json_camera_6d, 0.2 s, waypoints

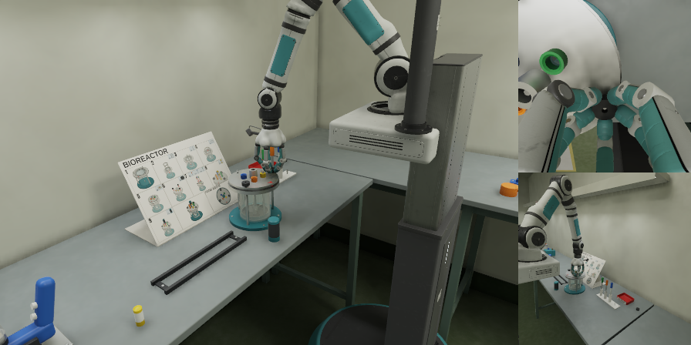R 44 -18 1335, 4 92 38, 100 -1 -6, 22, tips 0 -19 146, 18 -6 147, 12 15 147, -11 16 146, -18 -5 146. Base. Camera 673, -4 -92 -38
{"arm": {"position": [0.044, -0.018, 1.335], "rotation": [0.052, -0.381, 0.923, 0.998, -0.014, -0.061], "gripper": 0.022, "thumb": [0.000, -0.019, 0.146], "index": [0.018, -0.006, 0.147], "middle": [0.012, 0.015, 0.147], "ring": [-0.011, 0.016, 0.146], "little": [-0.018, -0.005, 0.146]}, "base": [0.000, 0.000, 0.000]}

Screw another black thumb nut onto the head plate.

{"arm": {"position": [0.045, -0.021, 1.333], "rotation": [0.039, -0.380, 0.924, 0.999, -0.019, -0.050], "gripper": 0.022, "thumb": [0.000, -0.019, 0.146], "index": [0.018, -0.006, 0.147], "middle": [0.011, 0.016, 0.147], "ring": [-0.011, 0.017, 0.146], "little": [-0.019, -0.005, 0.146]}, "base": [0.000, 0.000, 0.000]}
